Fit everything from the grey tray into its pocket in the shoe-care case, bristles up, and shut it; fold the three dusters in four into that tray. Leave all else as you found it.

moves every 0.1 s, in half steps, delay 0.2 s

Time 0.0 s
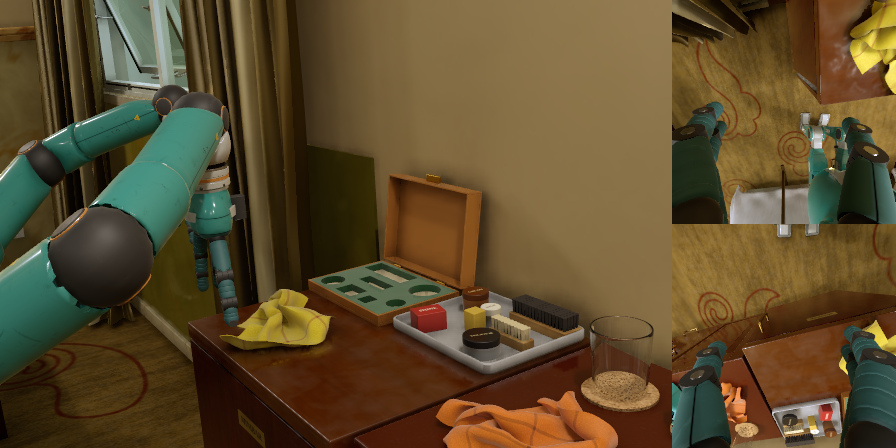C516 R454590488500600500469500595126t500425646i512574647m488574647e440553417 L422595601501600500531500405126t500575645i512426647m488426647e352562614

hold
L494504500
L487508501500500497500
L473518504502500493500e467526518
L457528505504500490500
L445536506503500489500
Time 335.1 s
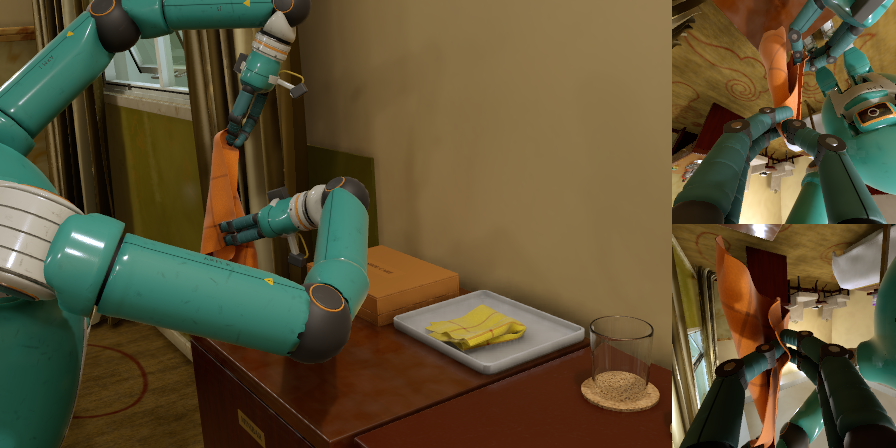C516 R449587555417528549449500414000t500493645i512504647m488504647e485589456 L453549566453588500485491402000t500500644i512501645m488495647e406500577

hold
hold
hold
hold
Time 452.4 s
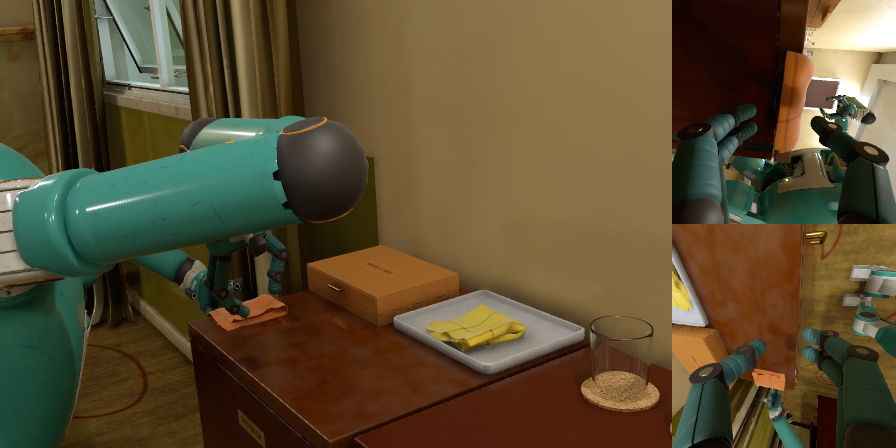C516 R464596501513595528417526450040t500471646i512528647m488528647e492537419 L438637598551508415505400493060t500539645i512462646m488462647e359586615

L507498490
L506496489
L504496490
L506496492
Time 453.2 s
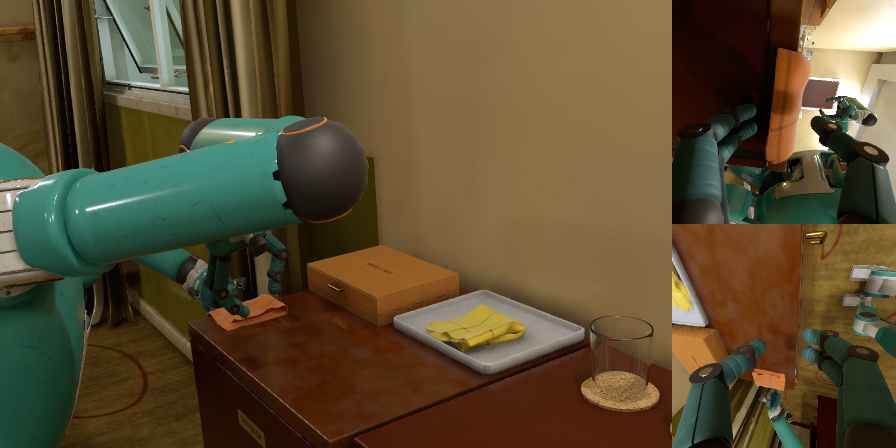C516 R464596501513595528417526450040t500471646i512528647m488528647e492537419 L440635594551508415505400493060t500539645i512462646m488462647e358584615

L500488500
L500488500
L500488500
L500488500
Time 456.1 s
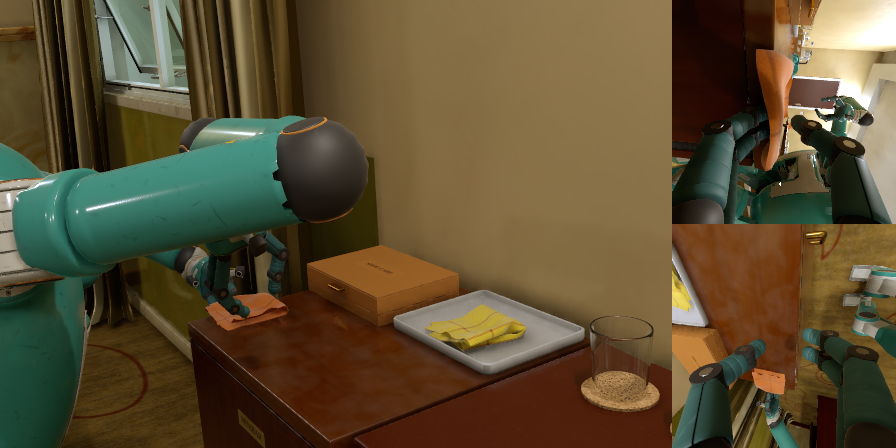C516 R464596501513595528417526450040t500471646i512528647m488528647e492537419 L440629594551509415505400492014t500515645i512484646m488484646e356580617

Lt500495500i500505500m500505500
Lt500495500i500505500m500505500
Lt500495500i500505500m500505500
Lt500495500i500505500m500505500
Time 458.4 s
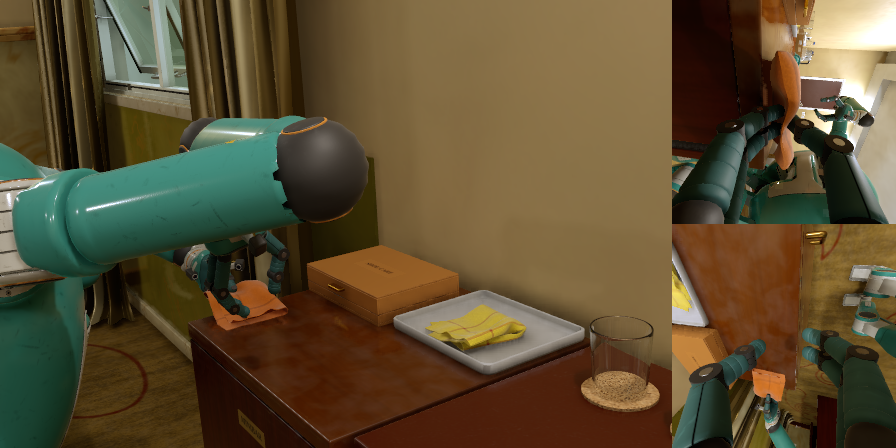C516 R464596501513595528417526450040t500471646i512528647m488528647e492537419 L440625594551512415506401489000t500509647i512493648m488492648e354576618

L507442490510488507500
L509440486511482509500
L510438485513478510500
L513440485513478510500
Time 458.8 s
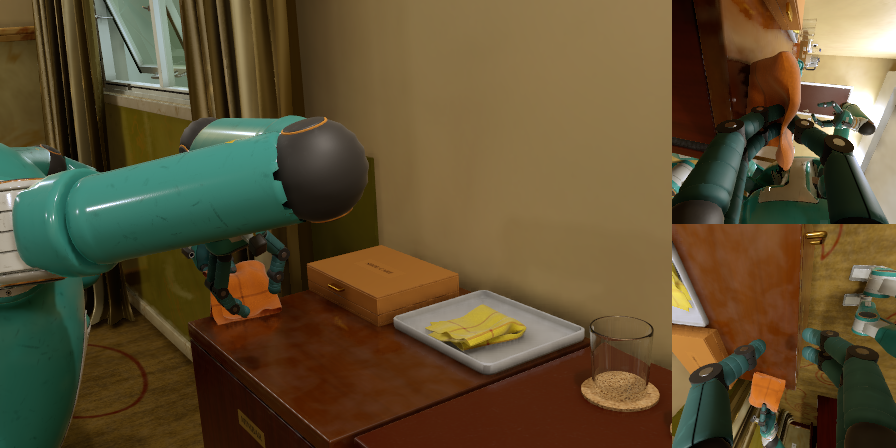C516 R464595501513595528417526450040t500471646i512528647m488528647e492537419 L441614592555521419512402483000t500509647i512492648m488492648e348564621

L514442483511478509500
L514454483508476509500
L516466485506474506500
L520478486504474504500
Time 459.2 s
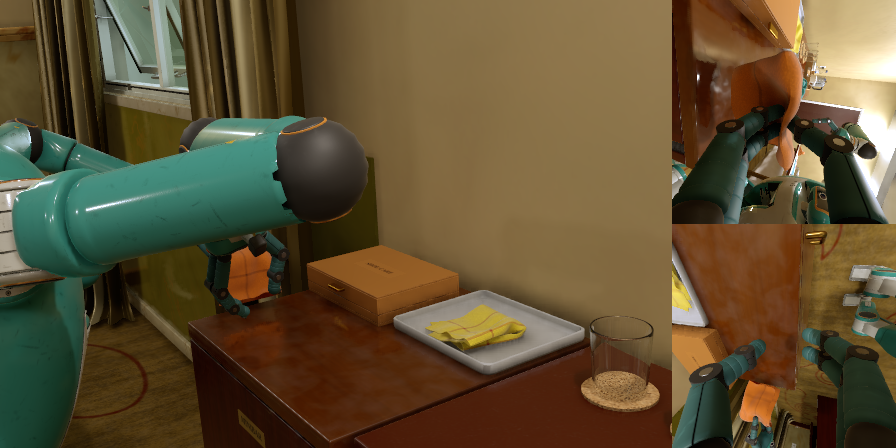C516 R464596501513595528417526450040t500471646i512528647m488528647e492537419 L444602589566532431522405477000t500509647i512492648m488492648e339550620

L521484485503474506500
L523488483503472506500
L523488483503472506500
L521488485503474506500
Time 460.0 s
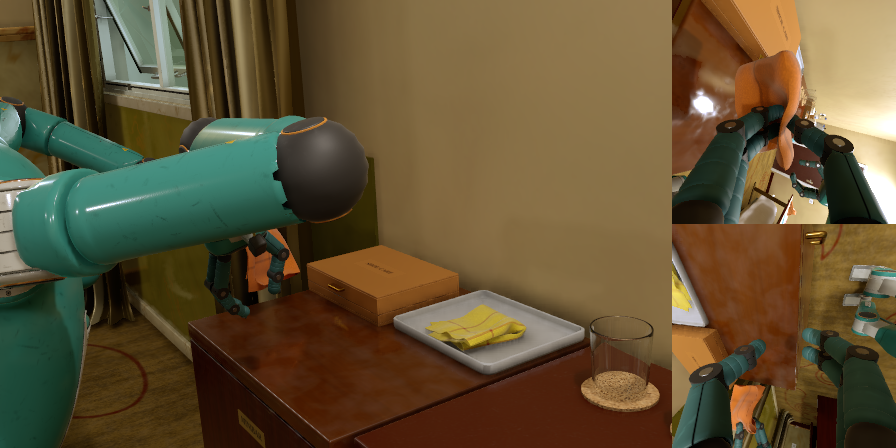C516 R464595501513595528417526450040t500471646i512528647m488528647e492537419 L453594583583541463538409485000t500509647i512492648m488492648e337540618

L519490488501478504500e534474498
L521492485503476506500e540480501
L524488485503474506500e547480499
L523490483501472507500e555478497
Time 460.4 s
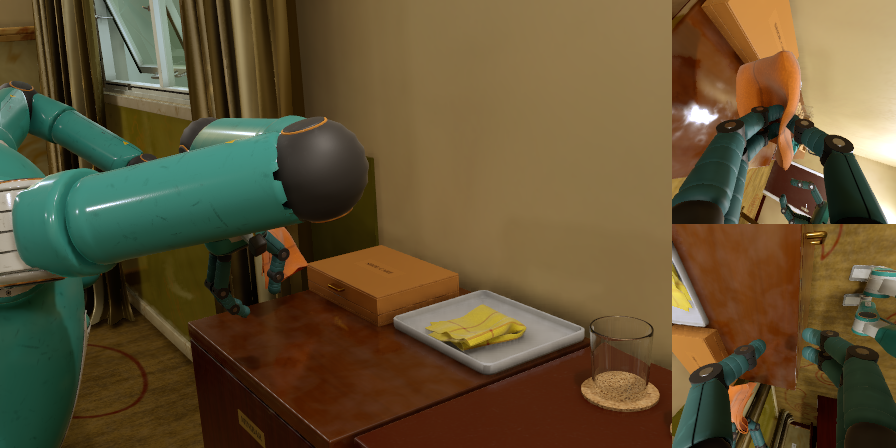C516 R464595501513595528417526450040t500471646i512528647m488528647e492537419 L458592581587543477542410490000t500509647i512492648m488492648e344533618

L524492482501472504500
L526494481501472504500
L527494482499472504500
L527496482499472504500
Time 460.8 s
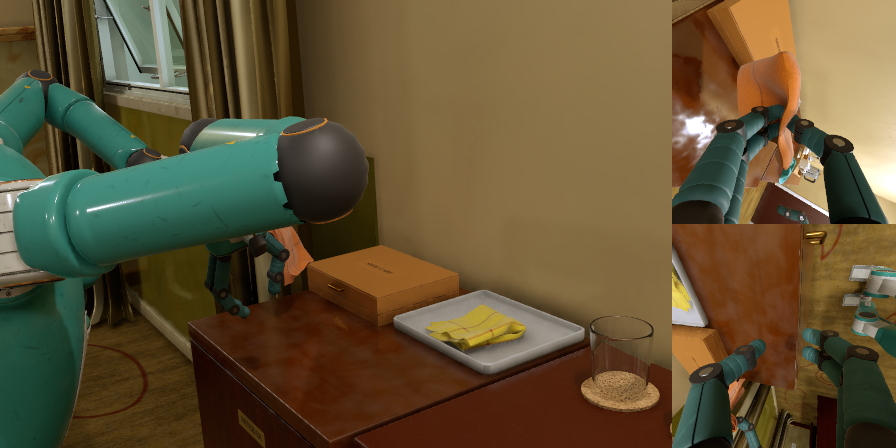C516 R464596501513595528417526450040t500471646i512528647m488528647e492537419 L462590578588547493547412497000t500509647i512492648m488492648e356529618

L527496482500472503500
L527496479501474504500
L526496481500474506500
L524498482499474504500
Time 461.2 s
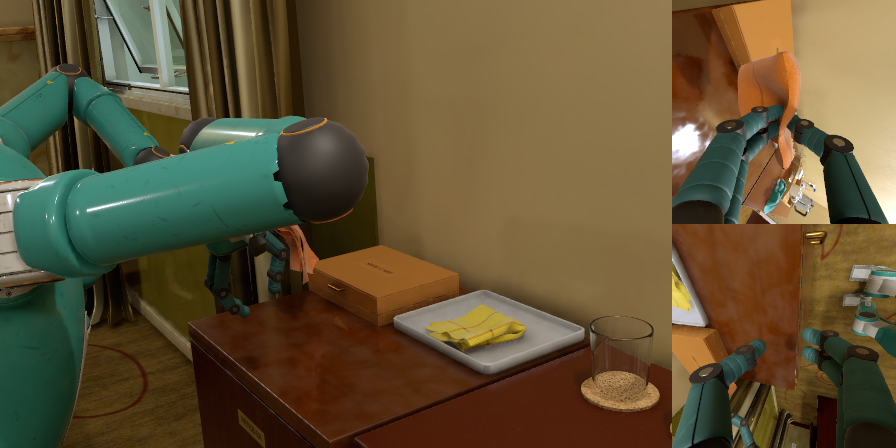C516 R464595501513595528417526450040t500471646i512528647m488528647e492537419 L468589574586550513549413508000t500509647i512492648m488492648e372527615

L520498486500480503500
L513498490501486501500
L507498496500492500500
hold
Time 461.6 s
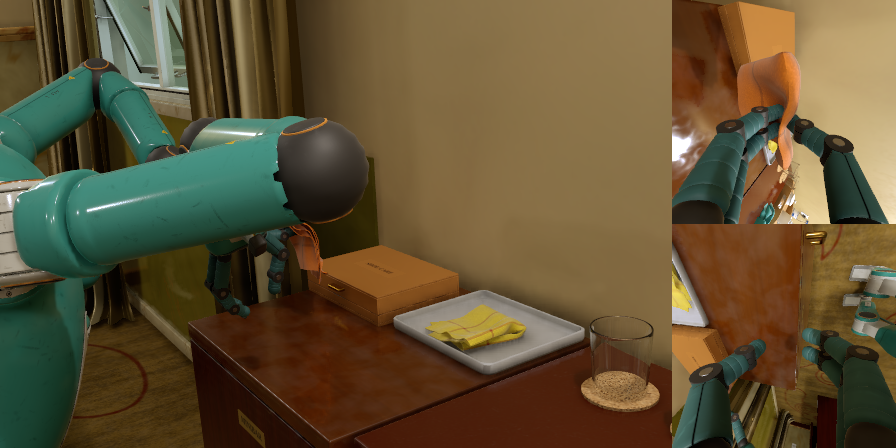C516 R464596501513595528417526450040t500471646i512528647m488528647e492537419 L473589571580553528550415517000t500509647i512492648m488492648e387526610

L500500500
hold
hold
hold
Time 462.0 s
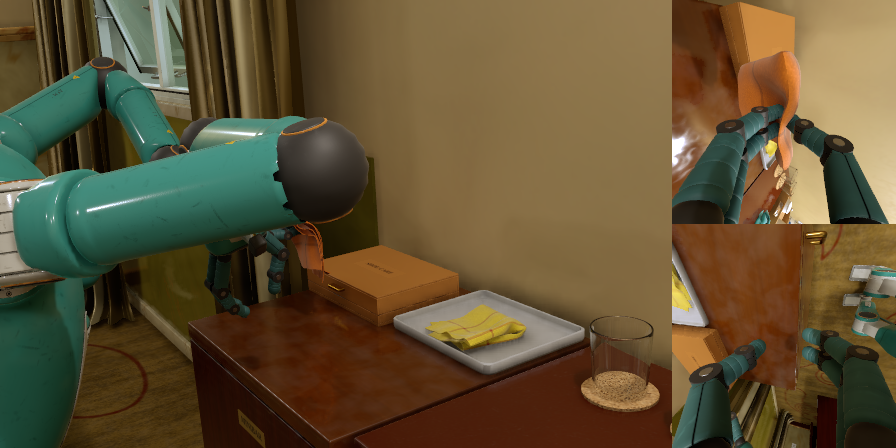C516 R464595501513595528417526450040t500471646i512528647m488528647e492537419 L474588570579553531549415519000t500509647i512492648m488492648e390525608

hold
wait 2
B500498500
B501495500
B502490500
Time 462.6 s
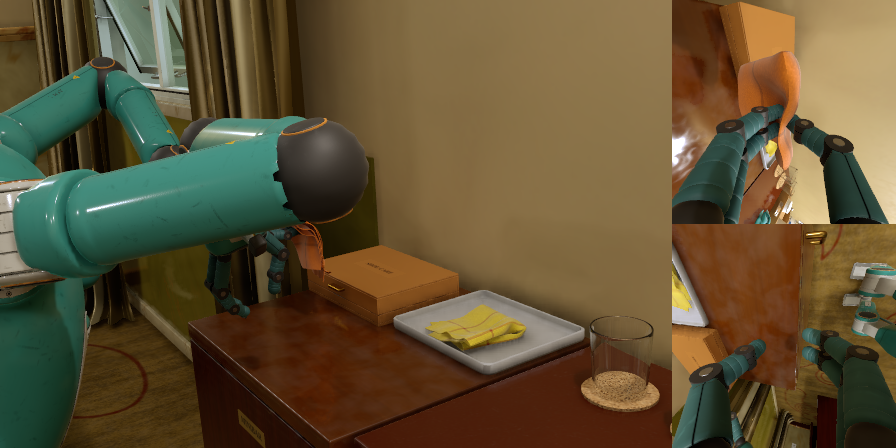C516 R464596501513595528417526450040t500471646i512528647m488528647e492537419 L474588570579553531549415519000t500509647i512492648m488492648e390525608

B503485500
B504481500
B505477500
B506472500
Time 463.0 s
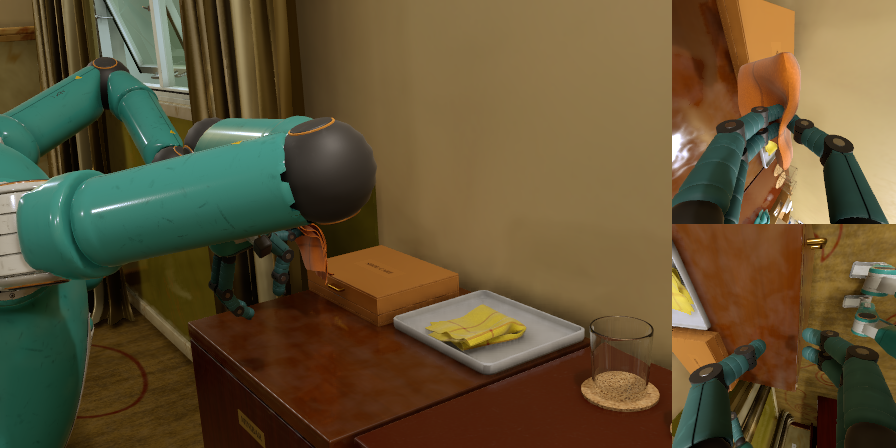C516 R467595498513595528417526450040t500471646i512528647m488528647e494537416 L476588568579553530549415519000t500509647i512492648m488492648e392525605

B506469500
B506467500
B507465500
B507464500
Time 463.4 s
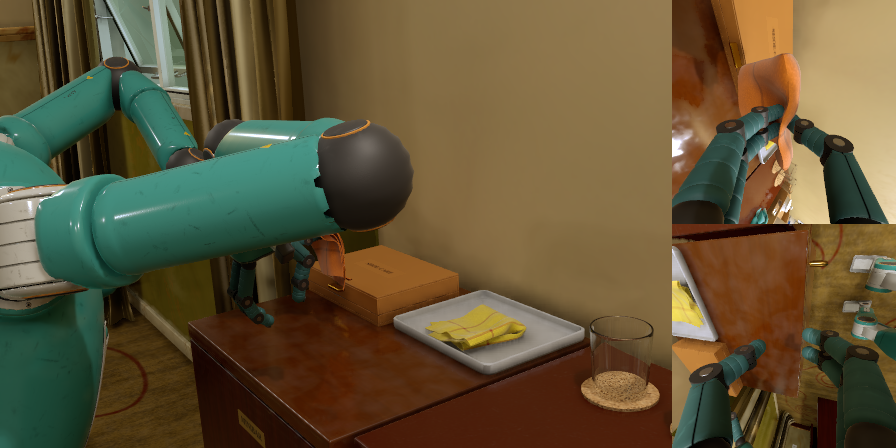C516 R475595489513595528417526450040t500471646i512528647m488528647e502537407 L484588559579553531549415519000t500509647i512492648m488492648e400525597

B507463500
B508462500
B508462500
B507464500
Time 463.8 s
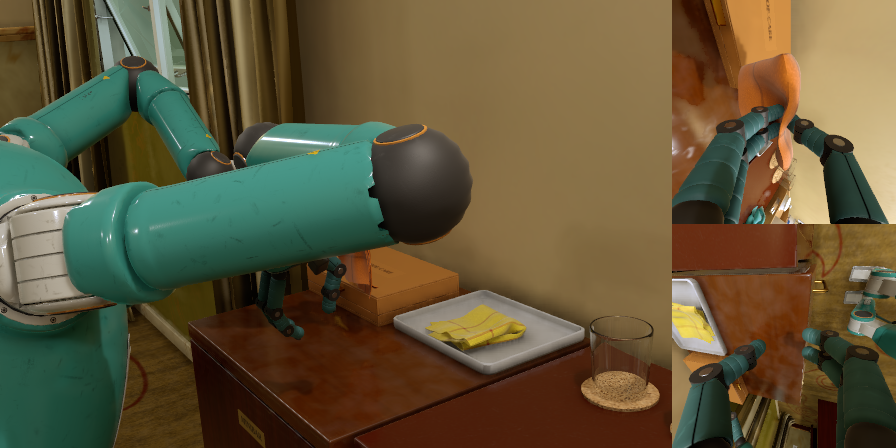C516 R485596478513595528417526450040t500471646i512528647m488528647e513537396 L495588547579553531549415519000t500509647i512492648m488492648e411525585

B507466500
B507468501
B506470501
B505473500
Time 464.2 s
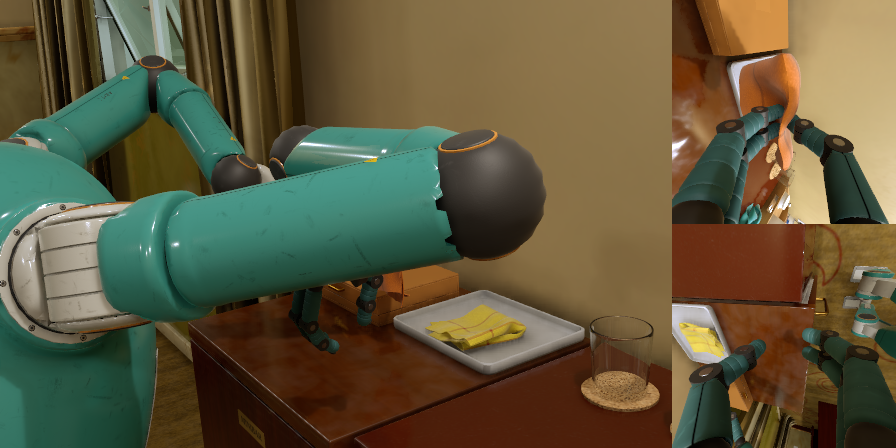C516 R496596466513595528417526450040t500471646i512528647m488528647e523537384 L506588535579553531549415519000t500509647i512492648m488492648e422525573

B504477500
B503482500
B503487500
B502491500
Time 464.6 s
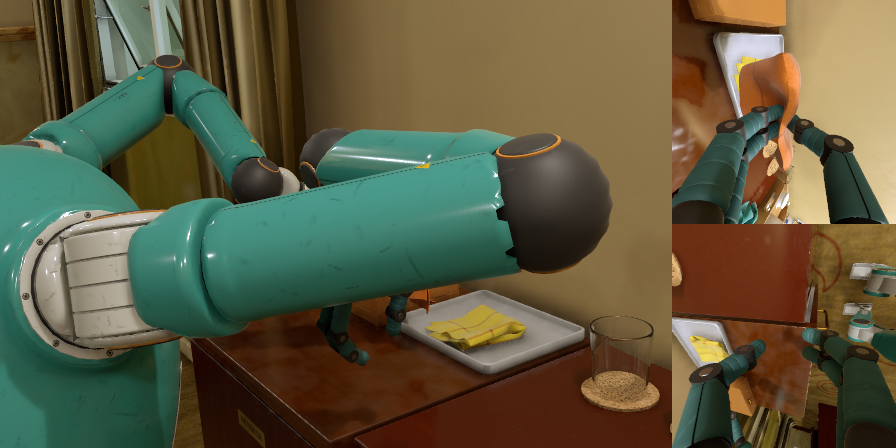C516 R504596457513595528417526450040t500471646i512528647m488528647e532537375 L514588526579553531549415519000t500509647i512492648m488492648e429525564

B501495500
hold
hold
hold
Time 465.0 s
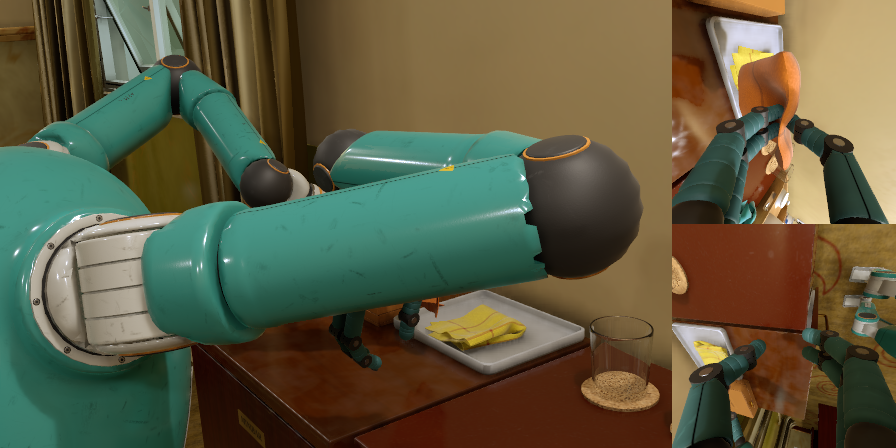C516 R507596454513595528417526450040t500471646i512528647m488528647e534537372 L517588523579553531549415519000t500509647i512492648m488492648e432525561

hold
hold
hold
hold
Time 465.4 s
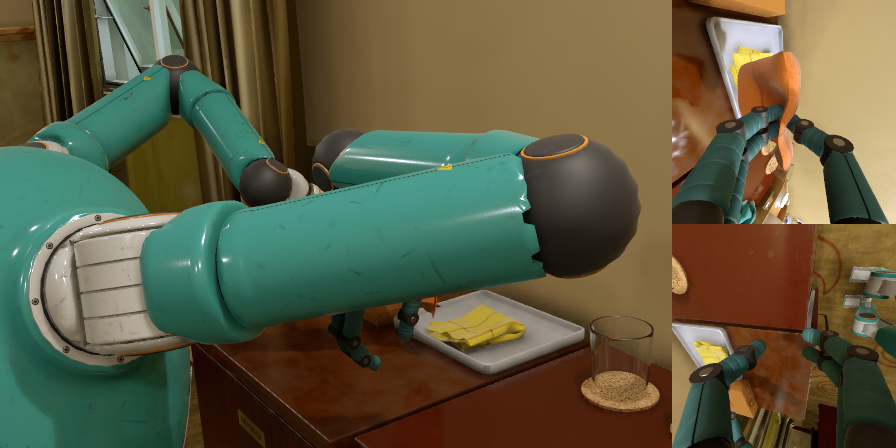C516 R507596454513595528417526450040t500471646i512528647m488528647e534537372 L517588523579553531549415519000t500509647i512492648m488492648e432525561

hold
hold
hold
hold
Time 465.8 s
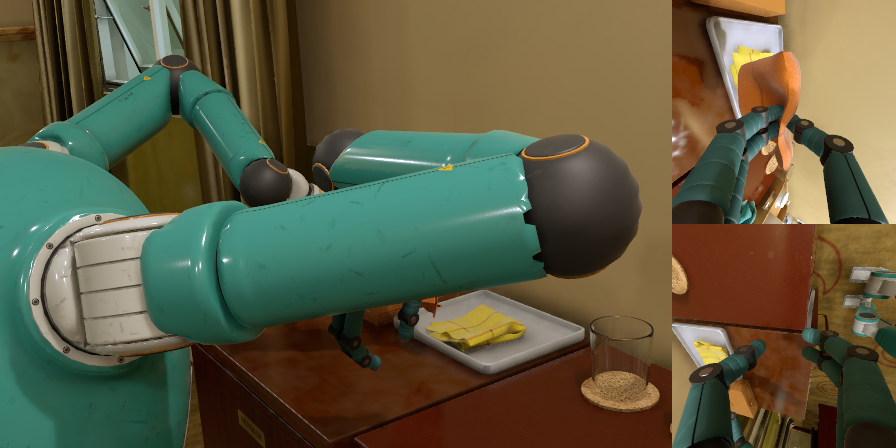C516 R507595454513595528417526450040t500471646i512528647m488528647e534537372 L517588523579553531549415519000t500509647i512492648m488492648e432525561

hold
hold
hold
L510500504501498499500
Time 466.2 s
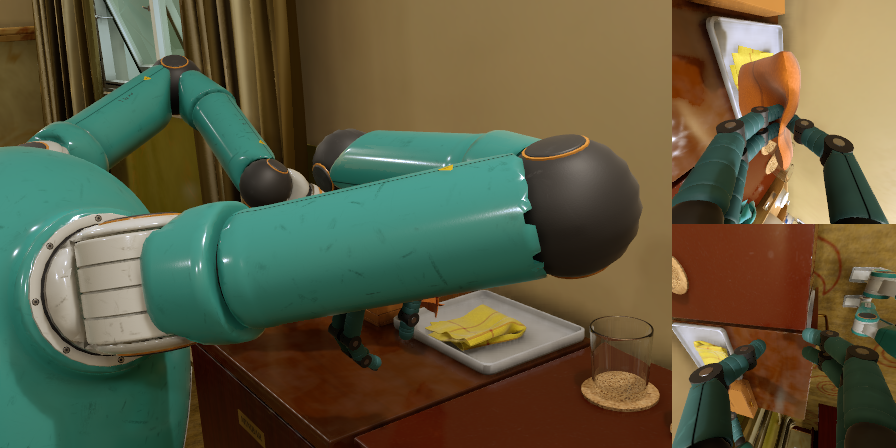C516 R507595454513595528417526450040t500471646i512528647m488528647e534537372 L517588523579553531549415519000t500509647i512492648m488492648e432525561

L521502510501498496500
L538506519503496494500
L550506526503492492500
L557506531504492490500
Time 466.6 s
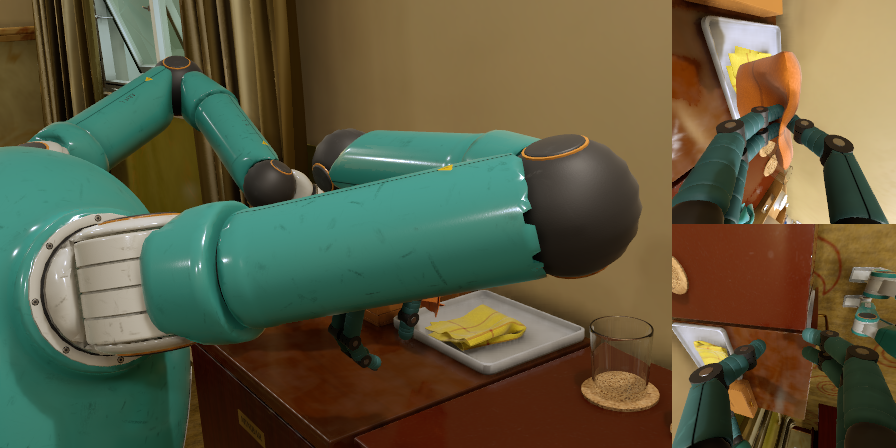C516 R507595453513595528417526450040t500471646i512528647m488528647e534537372 L519588524580551532548414519000t500509647i512492648m488492648e433526561

L557506531504492490500
L557506531504492490500
L557508531504492490500
L556510529504494490500e529520486
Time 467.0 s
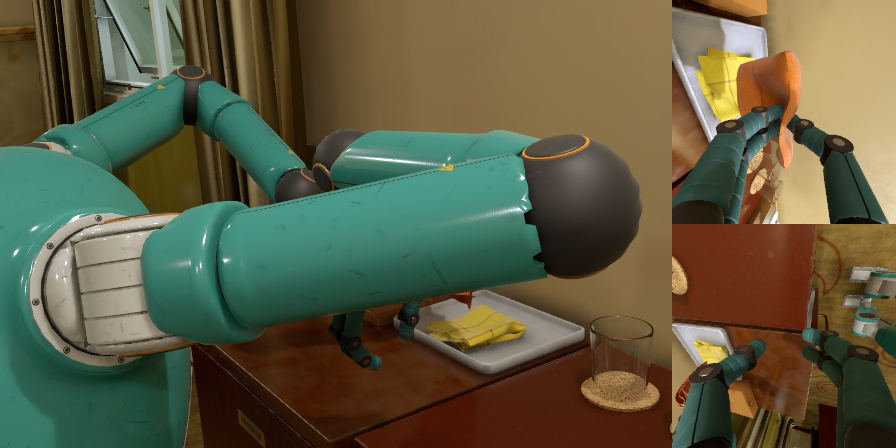C516 R507596454513595528417526450040t500471646i512528647m488528647e534537372 L530590530581545538541411519000t500509647i512492648m488492648e439530559

L552512528504496490500e526518486
L546512528504496490500
L545512529504496490500
L542520523504498493500
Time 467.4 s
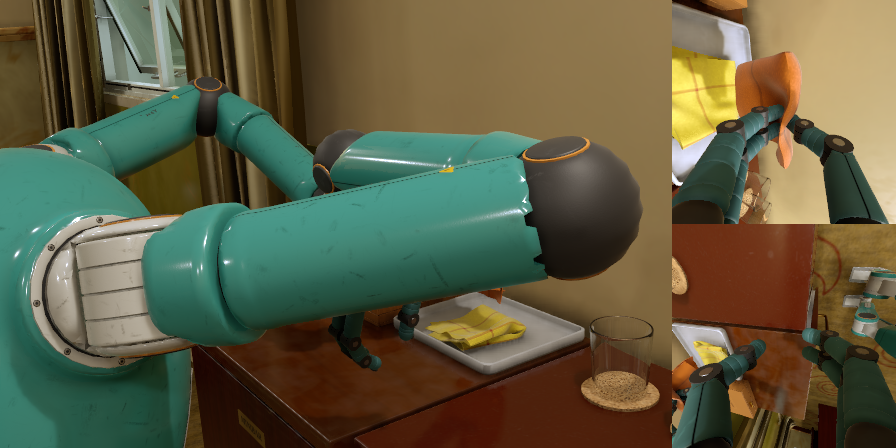C516 R507596454513595528417526450040t500471646i512528647m488528647e535537372 L542592537582538543534408518000t500509647i512492648m488492648e445535556

L536518520504498493500
L524520513
L511522506
L503524503
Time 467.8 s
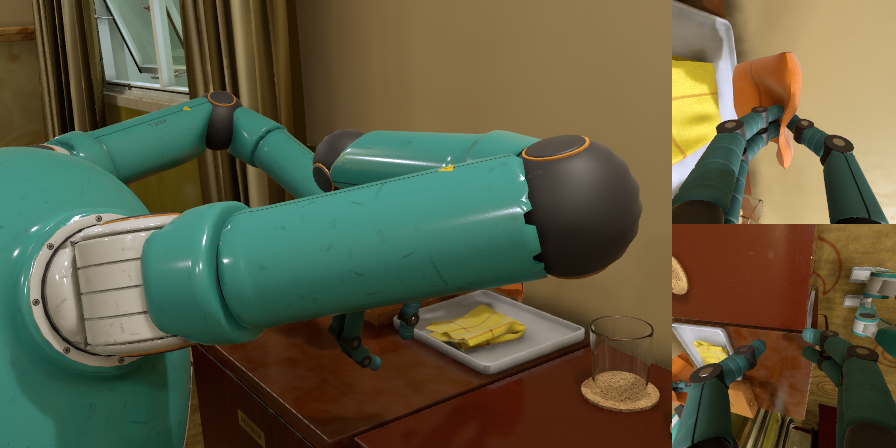C516 R507596454513595528417526450040t500471646i512528647m488528647e534537372 L551594542583533546529406516000t500509647i512493648m488492648e449541554

L497526500
L493522496499500501500
L486518491497500506500
L482514490496500507500
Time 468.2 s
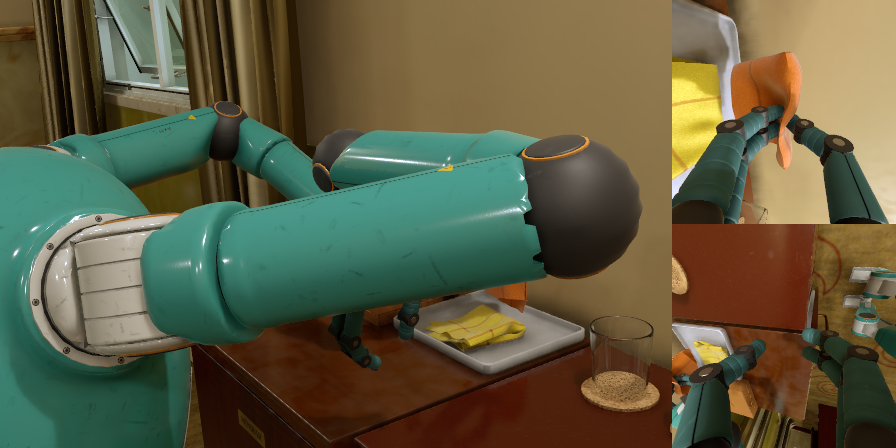C516 R507595454513595528417526450040t500471646i512528647m488528647e534537372 L553599543583532546528405515000t500509647i512493648m488492648e451545553

L480512488496500507500
L480514488496498510500
L480514488496500510500
L482514490494500511500
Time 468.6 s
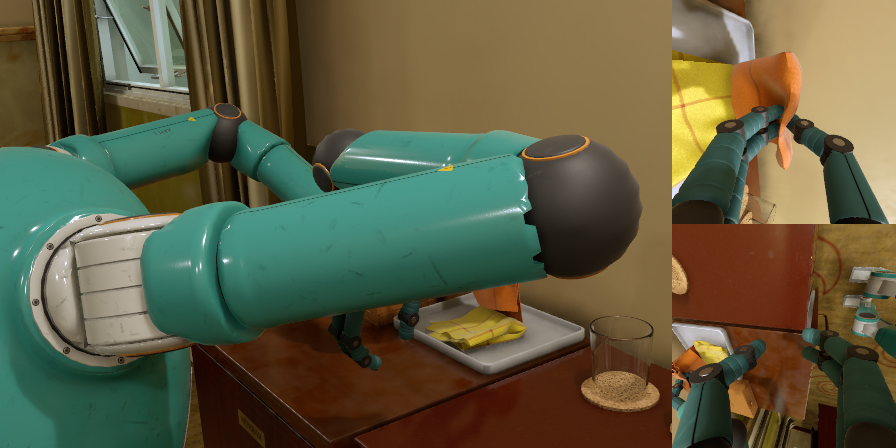C516 R507595454513595528417526450040t500471646i512528647m488528647e534537372 L549604541581536545532407518000t500509647i512493648m488492648e450545554

L483516491494500511500
L485516490494500511500
L485518490493500513500
L485518490493500513500
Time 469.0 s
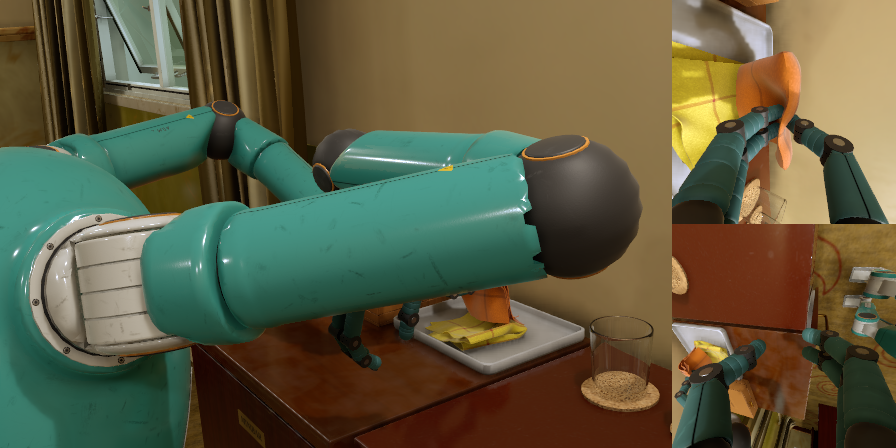C516 R507595454513595528417526450040t500471646i512528647m488528647e534537372 L546606539579543544538410521000t500509647i512493648m488492648e449544554

L485516490493500513500e500486497
L486518491493500513500
L489520491493500513500
L489526494491500514500
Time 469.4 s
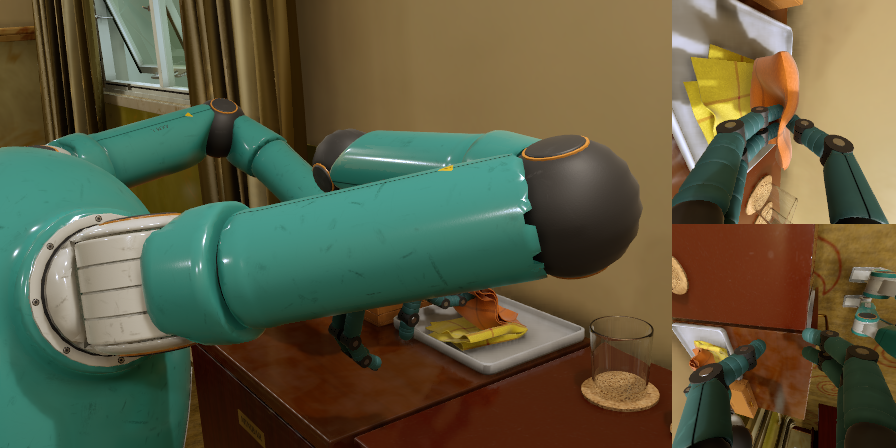C516 R507595454513595528417526450040t500471646i512528647m488528647e534537372 L542611537574553541547415526000t500509647i512492648m488492648e449543554

L490522496491500514500
L490520496494500514500
L489520494494500514500
L492518494494500511500
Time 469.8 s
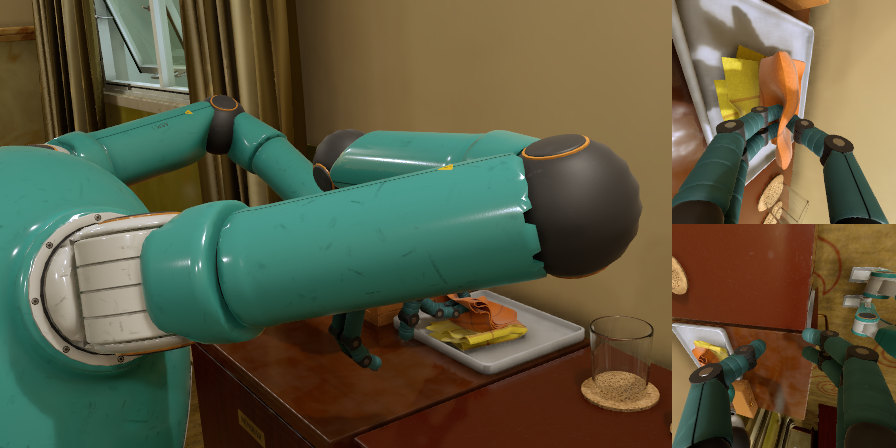C516 R507596454513595528417526450040t500471646i512528647m488528647e534537372 L539616535568563538555422531000t500509647i512492648m488492648e449542554

L496512499496500507500
hold
hold
hold
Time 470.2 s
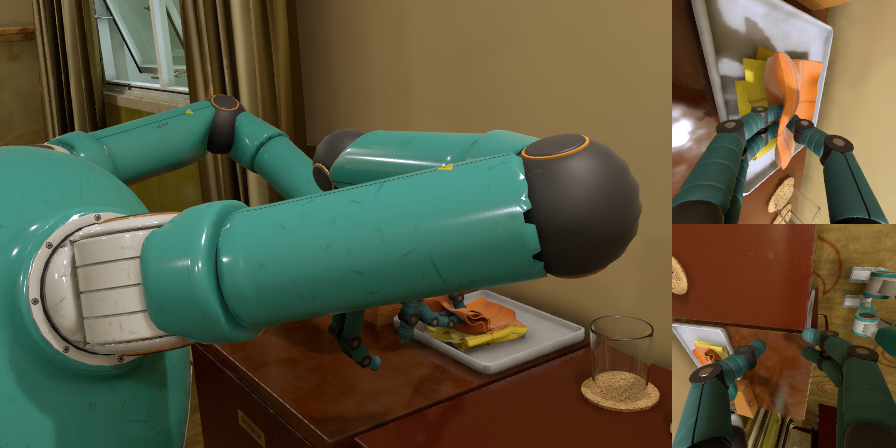C516 R507596454513595528417526450040t500471646i512528647m488528647e534537372 L538620534563569535561428533000t500509647i512492648m488492648e450542553

Lt500487494i500510496m500510495
Lt500497497i500501498m500501498
Lt500509499i500490499m500491499
Lt500513499i500487499m500488499
Lt500514500i500487500m500488500
Lt500507500i500493500m500493500
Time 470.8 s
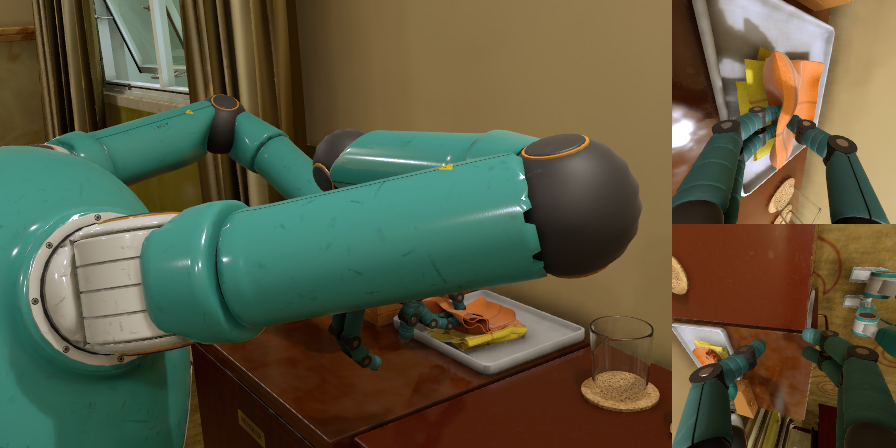C516 R507595454513595528417526450040t500471646i512528647m488528647e534537372 L538620534563569535561428534007t500513646i512488647m488488647e450542553

hold
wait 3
L497500497t500507500i500493500m500493500
L492500494
L487500493
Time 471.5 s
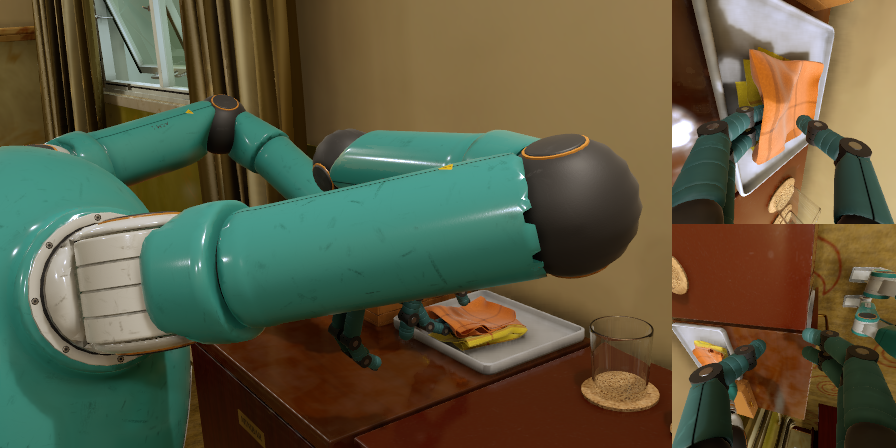C516 R507596454513595528417526450040t500471646i512528647m488528647e534537372 L538620534563569535561428534027t500522646i512479647m488479647e450542553

L485498490
L482498487
L480498488
L479494487
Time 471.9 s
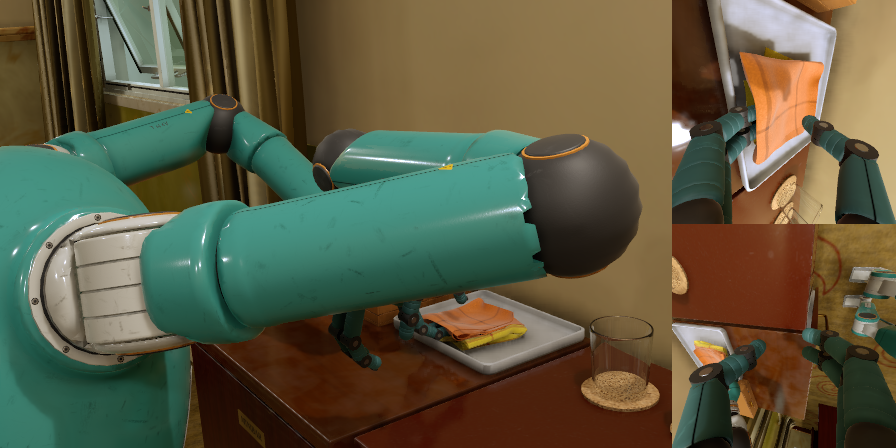C516 R507596454513595528417526450040t500471646i512528647m488528647e534537372 L535620532563570535561428534040t500529646i512472647m488472647e449541554

L475490485
L475486485
L473480487499498501500
L469468488497498506500
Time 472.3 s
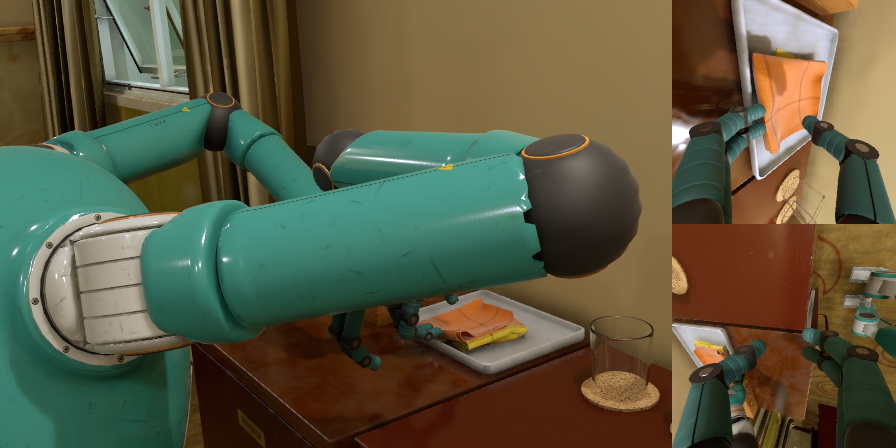C516 R507596454513595528417526450040t500471646i512528647m488528647e534537372 L530618529563569535561428533040t500529646i512472647m488472647e448540555

L463458491496500507500
L462452495494500508500
L463452497493500510500
L470462495494500508500
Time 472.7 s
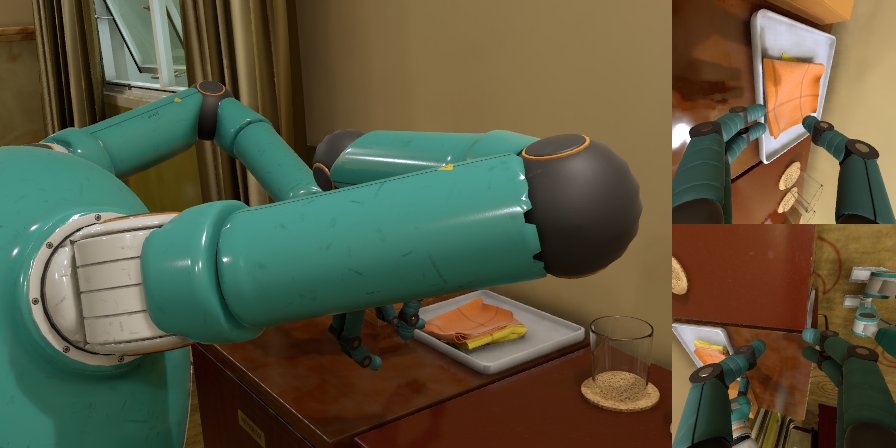C516 R507596454513595528417526450040t500471646i512528647m488528647e534537372 L525613527561571534562430535040t500529646i512472647m488472647e444535556

L482476495497500506500
L492488497
hold
hold
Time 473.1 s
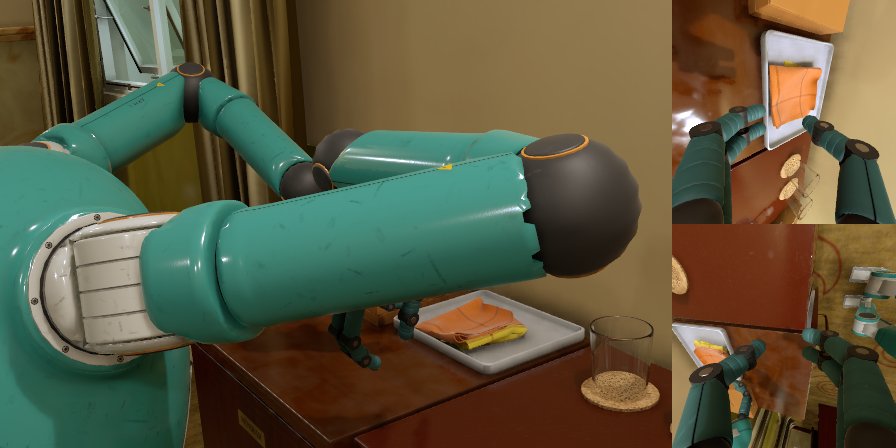C516 R507595454513595528417526450040t500471646i512528647m488528647e534537372 L517604526557576531566435538040t500529646i512472647m488472647e438528558

hold
hold
R506500492e497510491 L496496501499500501500
R510498482499500499500e499524479 L490494501496502501500e486488503
R510498476e502562482 L487492501493502501500
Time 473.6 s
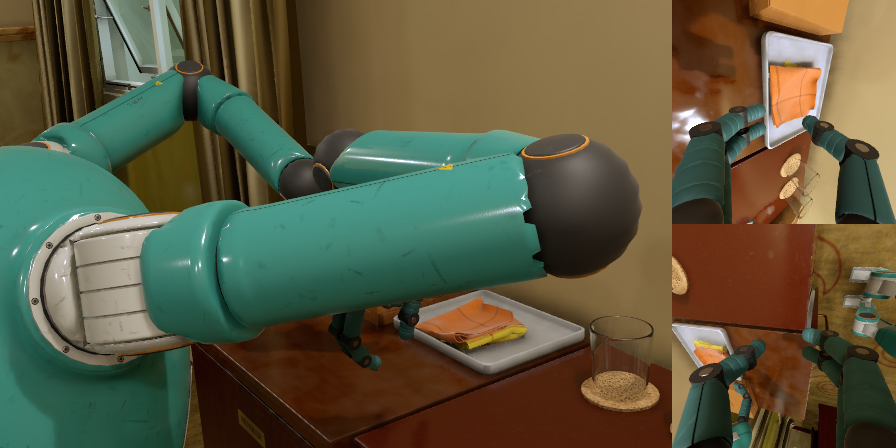C516 R507595453513595528418526450040t500471646i512528647m488528647e534537372 L517603526556577531567436538040t500529646i512472647m488472647e438528558

R512498478e505596485 L487492501493502501500
R515500475e499608490 L487492501491502503500
R516500473499500499500e494598494 L489494500493504504500
R516500471e489596497 L487492501491504503500
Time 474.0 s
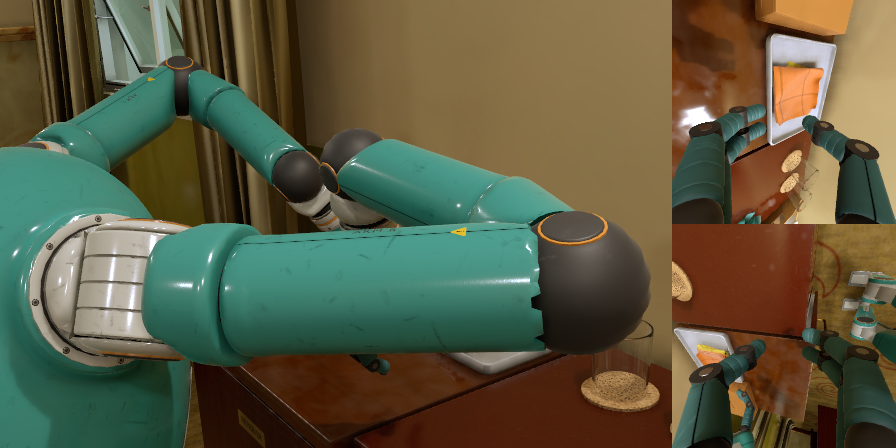C516 R509595449514595527418526450040t500471646i512528647m488528647e535549367 L514602526556579527568438540040t500529646i512472647m488472647e435526560

R522498459497502497500e480610500 L477490502489504503500
R531496445496502499500e473600487 L470484504484506504500
R535498436496502499500e468540447 L467480504483508505500
R537498431494502497500e466470405 L466480502481508507500
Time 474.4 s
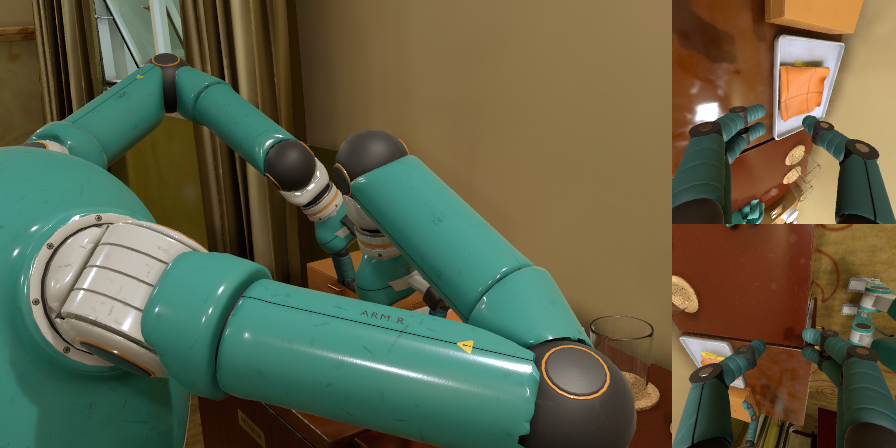C516 R514594441514596526417526450040t500471646i512528647m488528647e532571366 L510600526555582519570443542040t500529646i512472647m488472647e429525562

R538494430496502496500e457428386 L466478502480506505500
R538496430496502496500e444418387 L465482504480506505500
R538498430e437440406 L463482505480508505500
R539498431496500499500e442476428 L466480505480508505500
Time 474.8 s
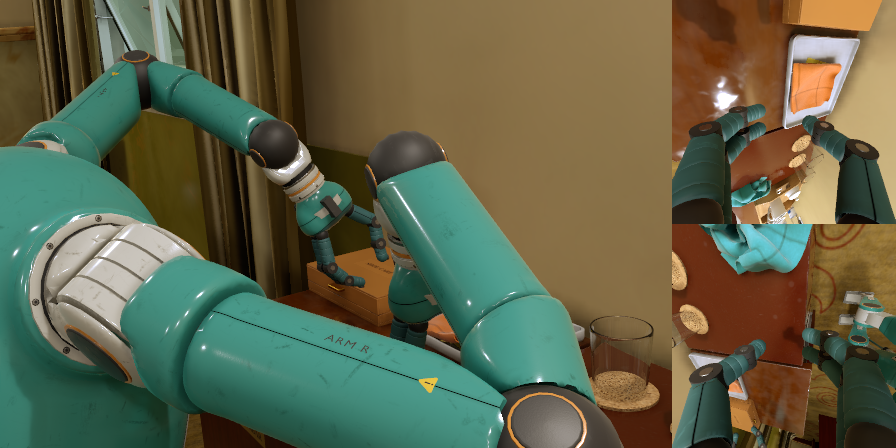C516 R522594426516596523417526450040t500471646i512528647m488528647e524570348 L503596526552585504575452546040t500529646i512472647m488472647e416523566

R539506431496500499500e447508445 L466486505479506507500
R541510433494502497500e450510451 L470484507477506505500
R539514434494502497500e454516461 L469484508477506505500
R541512433496502496500e454516467 L469482508479504504500
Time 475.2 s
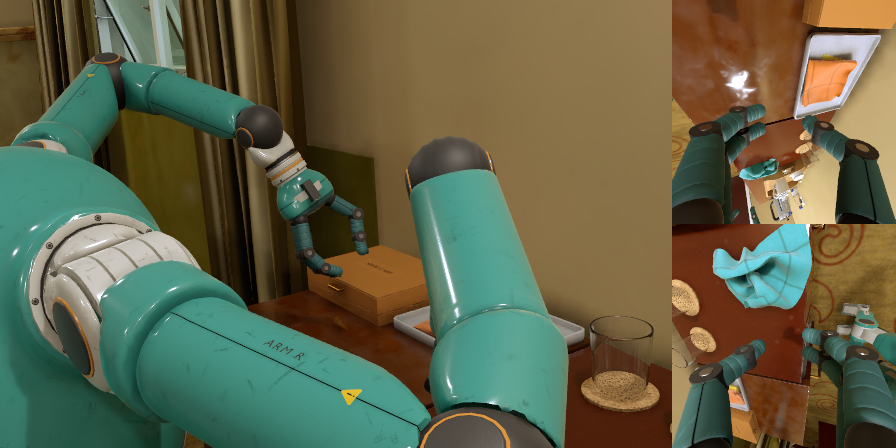C516 R531594411518596520418526450040t500471646i512528647m488528647e512564331 L495592527548587488579462549040t500529646i512472647m488472647e404523568

R539514431494502497500e454512464 L469486508479504504500
R541512430494502497500e461514474 L469486508477506505500
R539512434494502497500e466518480 L469486508477506505500
R536512440494502497500e466500477 L472486505479504504500
